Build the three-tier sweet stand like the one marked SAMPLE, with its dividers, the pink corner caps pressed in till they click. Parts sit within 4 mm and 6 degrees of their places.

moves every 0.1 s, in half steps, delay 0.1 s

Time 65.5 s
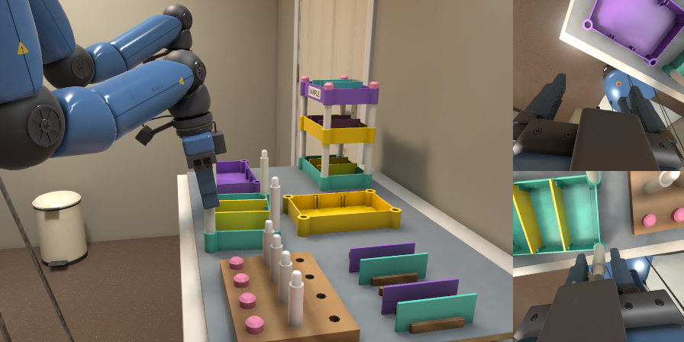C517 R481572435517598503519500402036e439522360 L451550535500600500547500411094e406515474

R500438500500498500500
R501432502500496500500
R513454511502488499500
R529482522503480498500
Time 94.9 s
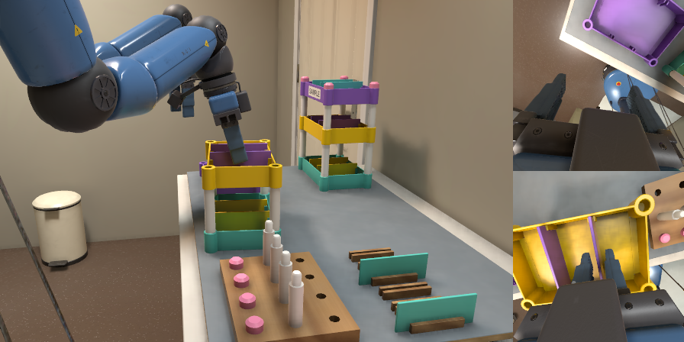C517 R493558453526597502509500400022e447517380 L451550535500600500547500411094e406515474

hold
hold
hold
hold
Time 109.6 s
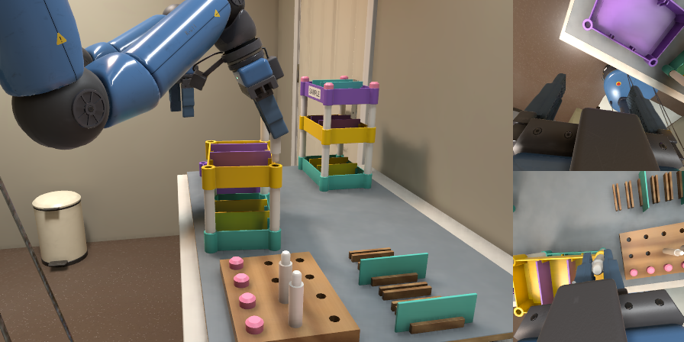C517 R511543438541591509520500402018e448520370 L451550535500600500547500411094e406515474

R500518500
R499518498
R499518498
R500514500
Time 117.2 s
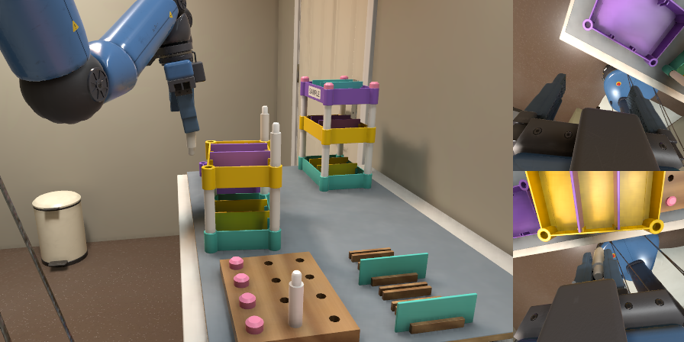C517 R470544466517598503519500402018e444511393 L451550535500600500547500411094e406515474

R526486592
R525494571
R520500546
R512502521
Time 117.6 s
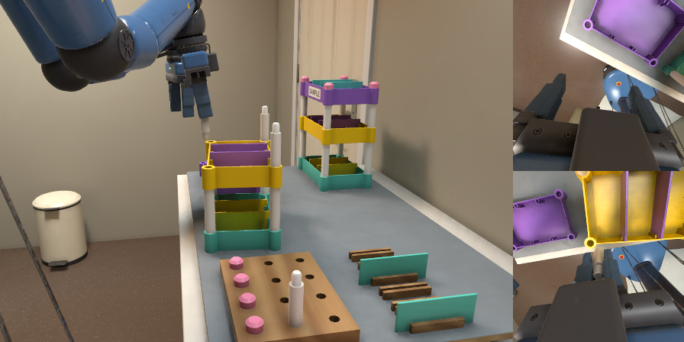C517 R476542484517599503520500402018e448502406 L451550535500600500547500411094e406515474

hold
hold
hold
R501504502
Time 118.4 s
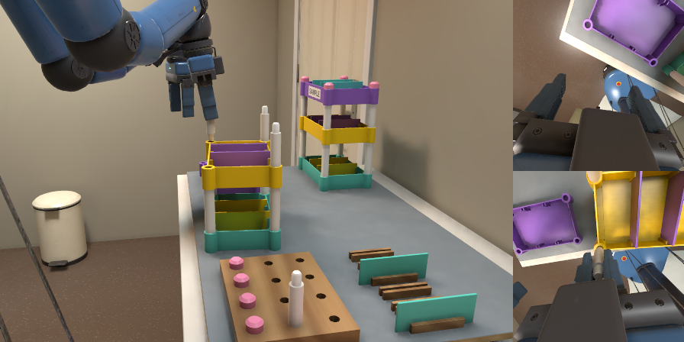C517 R476544485517598504520500402018e448501406 L451550535500600500547500411094e406515474

R499518498
R499514498
R500510500
hold
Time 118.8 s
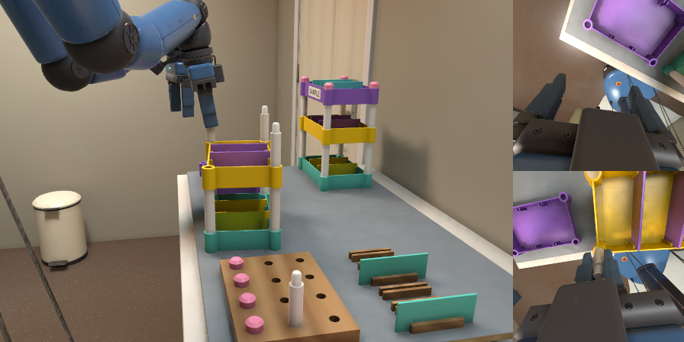C517 R476548485517598504520500402018e448502406 L451550535500600500547500411094e406515474

hold
R500502500500500500518
hold
hold
hold
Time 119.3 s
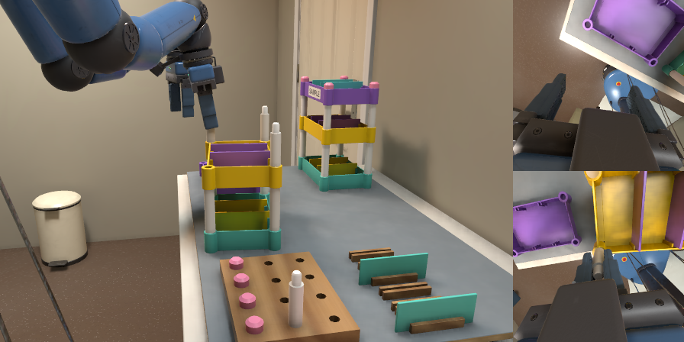C517 R476548485517598504520500402029e448502406 L451550535500600500547500411094e406515474

hold
hold
R499494498
R499476498
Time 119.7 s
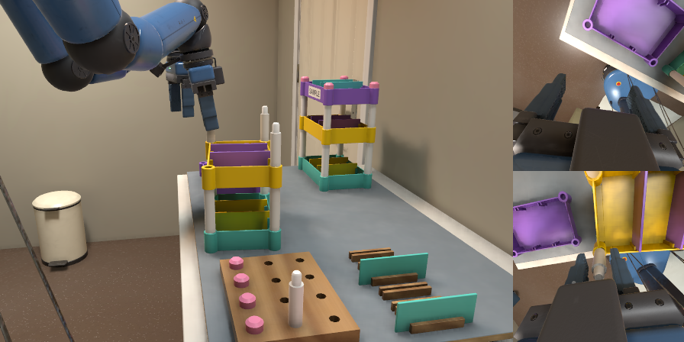C517 R476548485517598504520500402036e448502406 L451550535500600500547500411094e406515474

R500456500
R500440500
R501434497
R505452485
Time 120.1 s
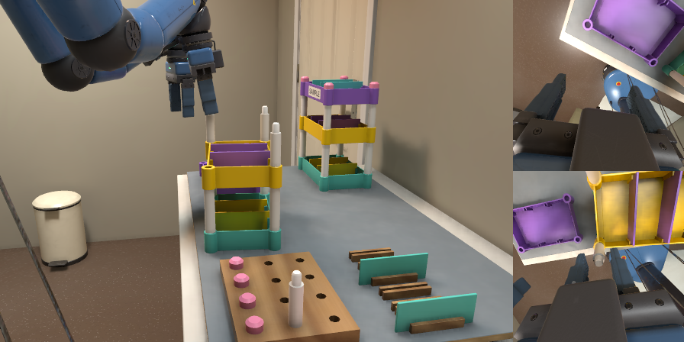C517 R476536485517598504520500402036e448500408 L451550535500600500547500411094e406515474

R512478465499500498500
R521502437
R530514416500500496500
R533522406501500495500
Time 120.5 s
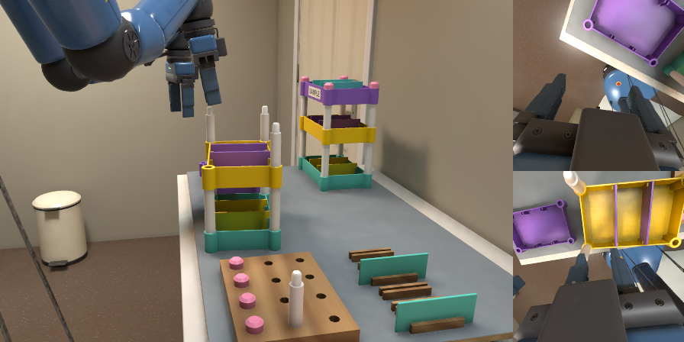C517 R481535473519598504520500402036e449507399 L451550535500600500547500411094e406515474

R533524402501500495500
R533526402500500493500
R534526404500500493500
R535526405500502493500
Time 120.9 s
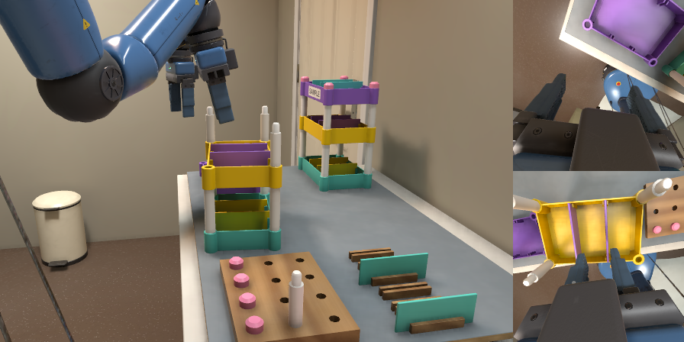C517 R488541451523597505520501402036e447517380 L451550535500600500547500411094e406515474

R532528405500502493500
R532528405499500491500
R534528404499500491500
R535528405502500492500
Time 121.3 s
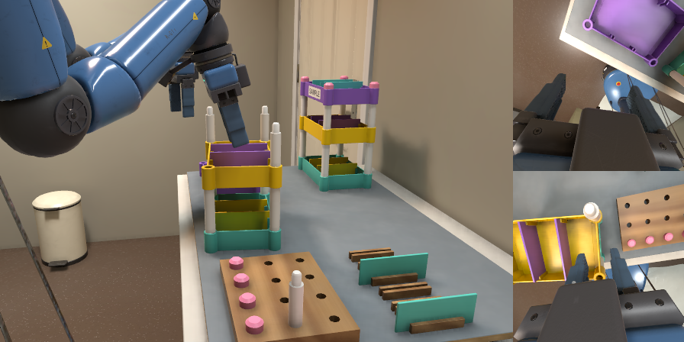C517 R496547430529596506520500402036e442522363 L451550535500600500547500411094e406515474

R533530406502500492500
R532530405500500493500
R532530405500500493500
R533532406499500491500
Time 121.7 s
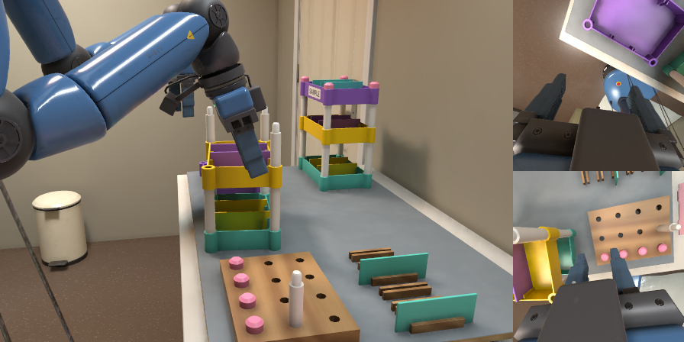C517 R503553409534594508520501402036e433523348 L451550535500600500547500411094e406515474

R533532406499502491500
R532534407500502493500
R532536407501500495500
R533538409501500495500
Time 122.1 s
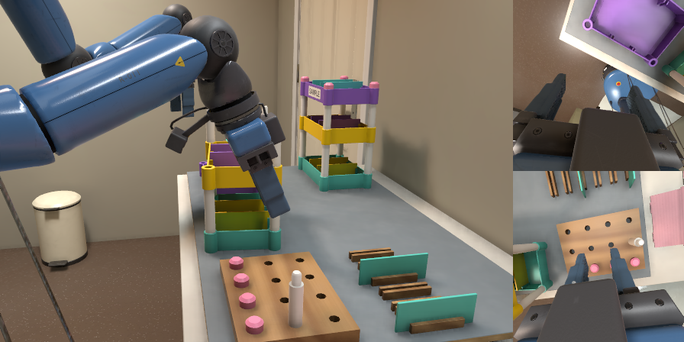C517 R510561388538592508520500402036e422522341 L451550535500600500547500411094e406515474

R531540417500500493500
R522538439
R513532462
R506520483
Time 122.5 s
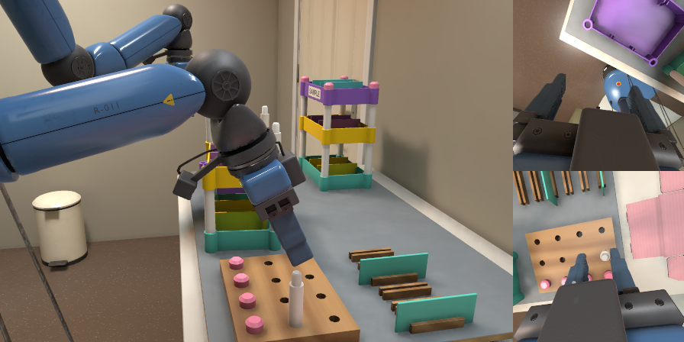C517 R515569374541591509520500402036e416521342 L451550535500600500547500411094e406515474

hold
hold
hold
R500516500
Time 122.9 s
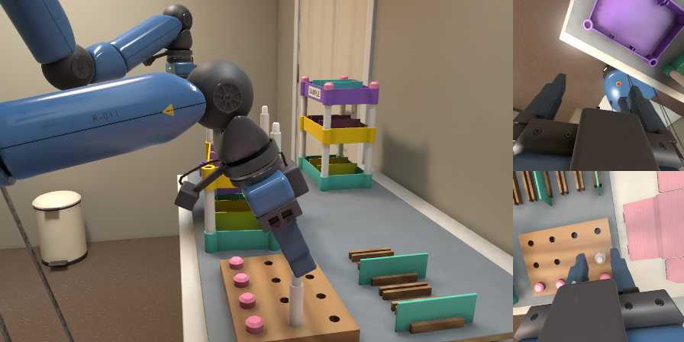C517 R516570374541591508520500402036e416521343 L451550535500600500547500411094e406515474

R502536499500502500500
R502552499
R501558502
R501546502
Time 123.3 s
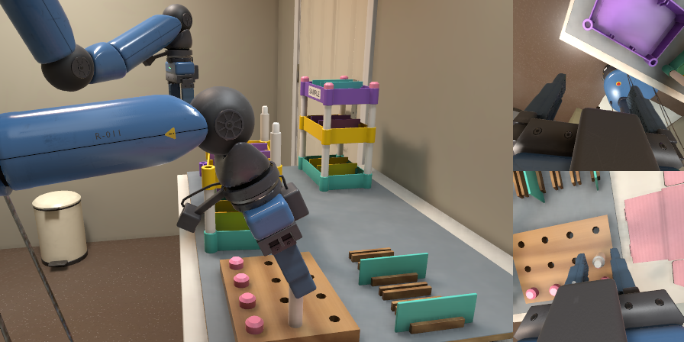C517 R516582374541591508519500402036e416521343 L451550535500600500547500411094e406515474

R500528500
hold
R500502500
R500500500500500500464
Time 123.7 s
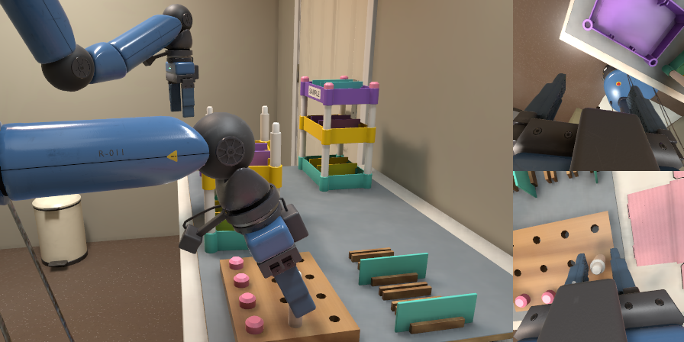C517 R516584374541591508519500402036e417521343 L451550535500600500547500411094e406515474

hold
hold
hold
hold
hold
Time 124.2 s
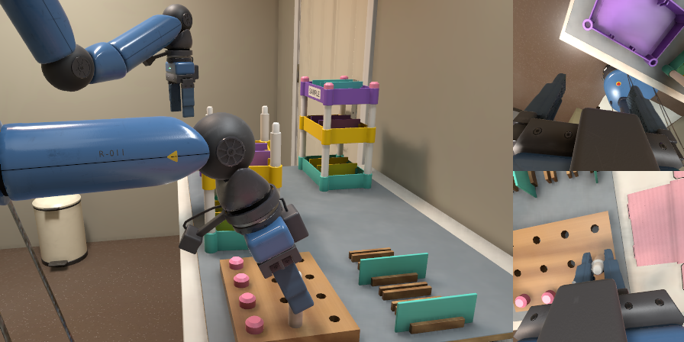C517 R516584374541591508519500402018e417521343 L451550535500600500547500411094e406515474

R500496500
R500482500
R500468500
R499462498
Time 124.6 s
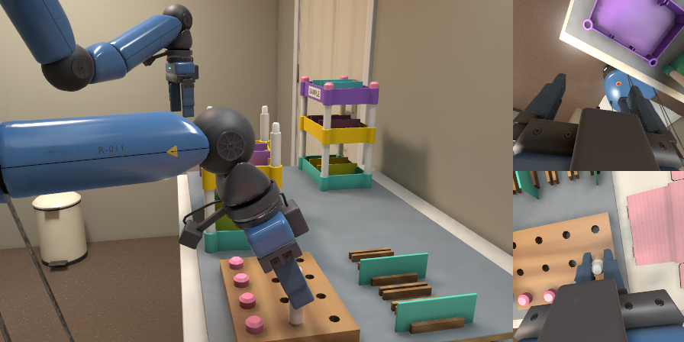C517 R516580374541591508519500402018e417521343 L451550535500600500547500411094e406515474

R498460501500498500500
R488456519500496500500
R478450541500494500500
R466448561500492500500
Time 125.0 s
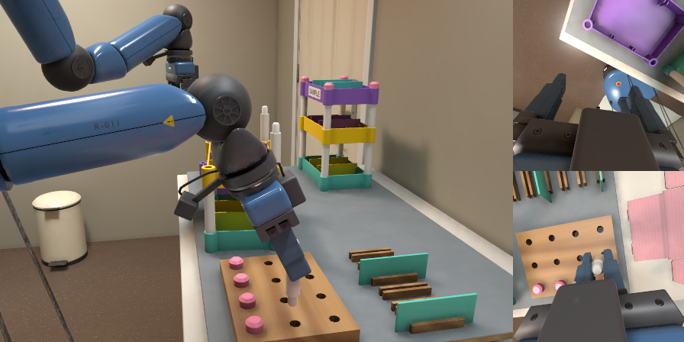C517 R513571378541591509522500402018e416521341 L451550535500600500547500411094e406515474

R461448572500490500500
R457450576500488500500
R456452579501486502500
R457454581501486502500
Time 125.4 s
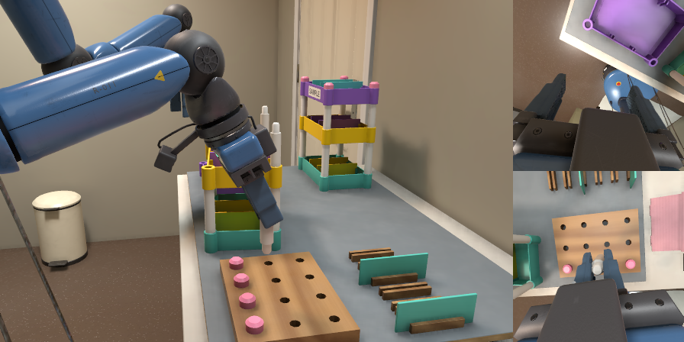C517 R504560394541591512530499405018e420521337 L451550535500600500547500411094e406515474

R457456581501486502500
R455458582500486500500
R453460583500486500500
R454460585501488502500
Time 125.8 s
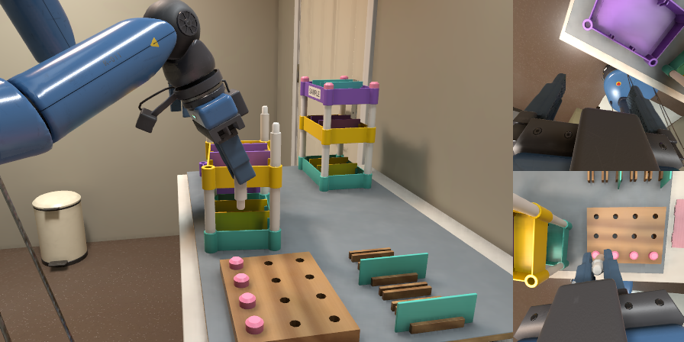C517 R494550412539591516539499408018e428523340 L451550535500600500547500411094e406515474

R454462585501488502500
R455466582501490502500
R458470578500492500500
R466482561500494500500
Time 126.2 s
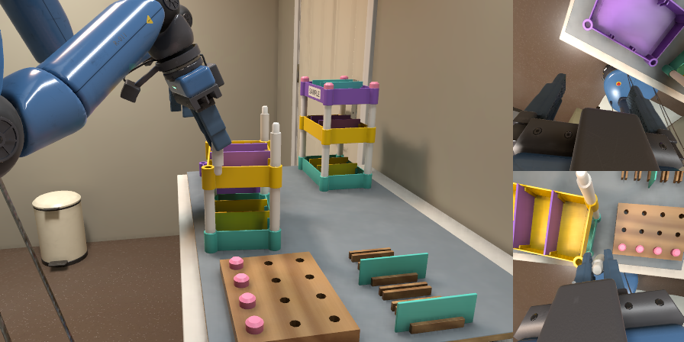C517 R484543430538591519546499411018e435523352 L451550535500600500547500411094e406515474

R476492542
R489498520
hold
hold
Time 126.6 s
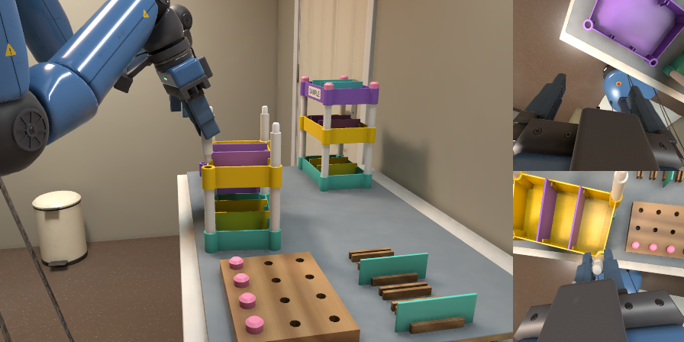C517 R481542436537591520547500412018e437523356 L451550535500600500547500411094e406515474

hold
R502502499500498500500
R502508499
R500514500
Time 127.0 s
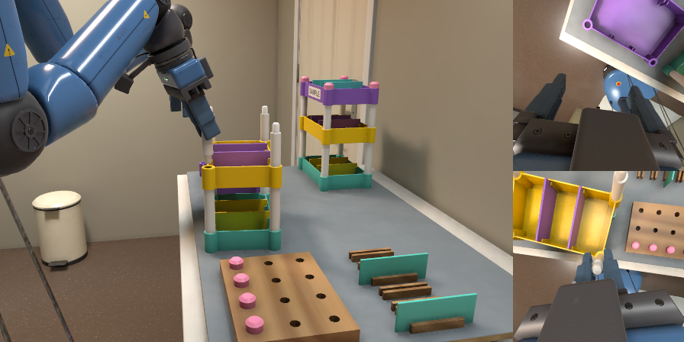C517 R481543436537591520548500412018e436523355 L451550535500600500547500411094e406515474

R499518498
R499518498
R500518500
R500514500
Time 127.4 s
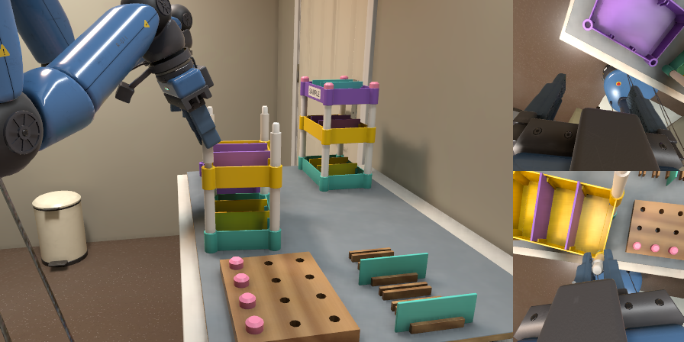C517 R481547436537591520548500412018e436523354 L451550535500600500547500411094e406515474

R500510500
hold
hold
hold
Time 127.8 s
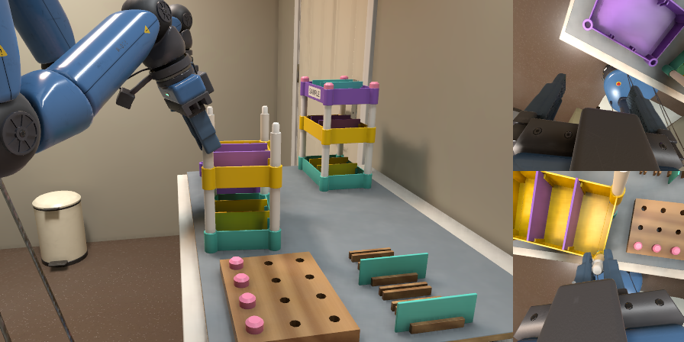C517 R481548436537591520548500412018e436523353 L451550535500600500547500411094e406515474

hold
hold
hold
hold
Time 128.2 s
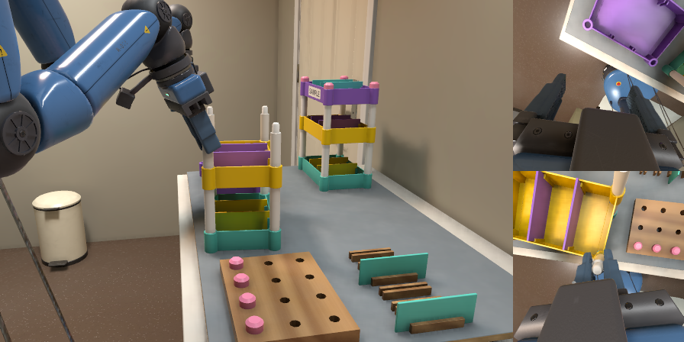C517 R481548436537591520548500412018e436523353 L451550535500600500547500411094e406515474

hold
R499500498500500500518
hold
hold
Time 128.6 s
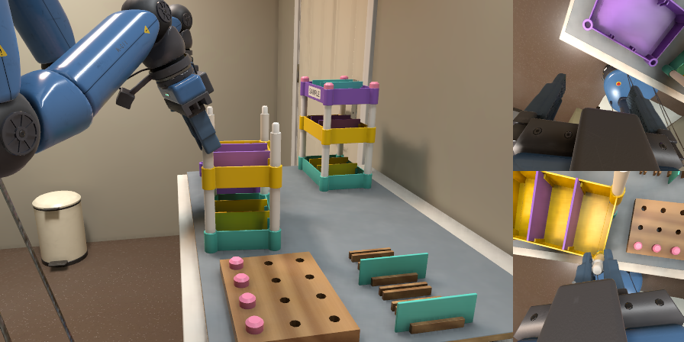C517 R481548436537591520548500412018e436523353 L451550535500600500547500411094e406515474

hold
hold
hold
R500496500
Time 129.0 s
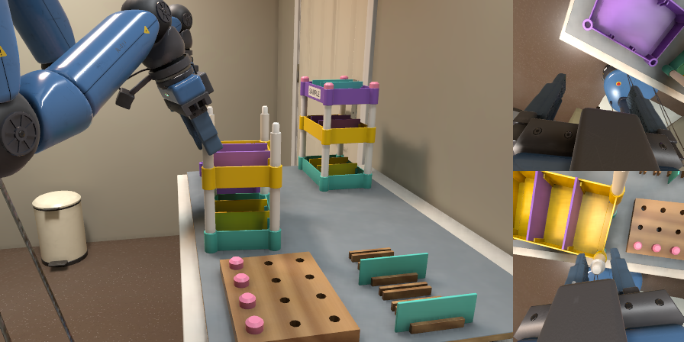C517 R481548436537591520548500412036e436523353 L451550535500600500547500411094e406515474

R500478500
R500456500
R501440502
R500436500
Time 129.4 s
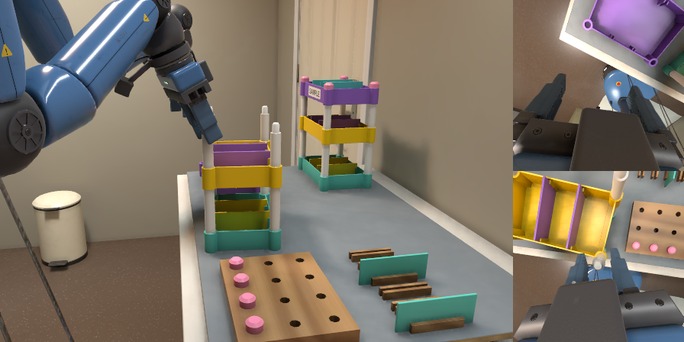C517 R481540436537591520548500412036e437523356 L451550535500600500547500411094e406515474

R494458490
R484488477
R468512454
R454530429500500500540
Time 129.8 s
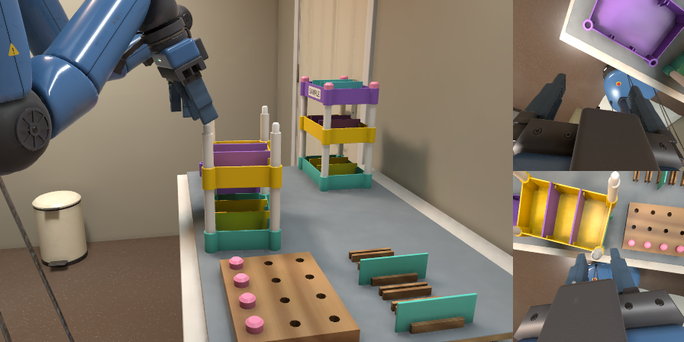C517 R478536430537591520548500412036e435523353 L451550535500600500547500411094e406515474

R445542418500500500540
R446548420500500500540
R460544440500500500540
R476536463500502500540
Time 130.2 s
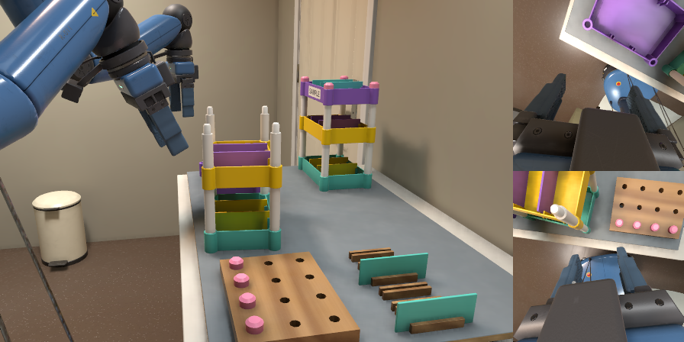C517 R467545414537591520548500412068e430521330 L451549535500600500547500411094e406515474

R488522484
R498510497
hold
hold
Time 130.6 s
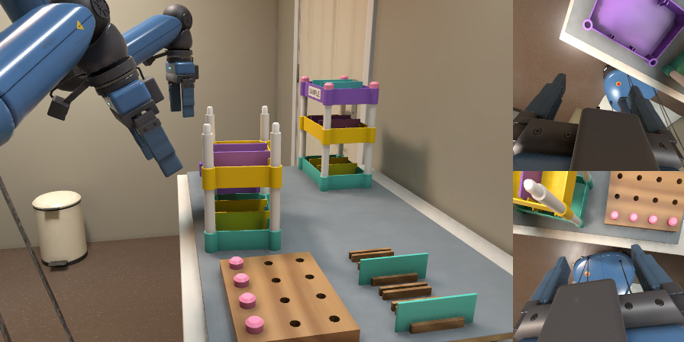C517 R466548412537591520547500412094e430520326 L451550535500600500547500411094e406515474

hold
hold
hold
hold
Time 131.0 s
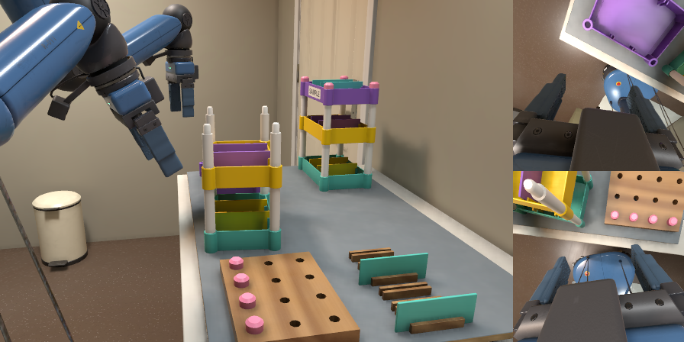C517 R466548412537591520547500412094e430520326 L451549535500600500547500411094e406515474

B498501496
B491505483
B483511466
B478514456
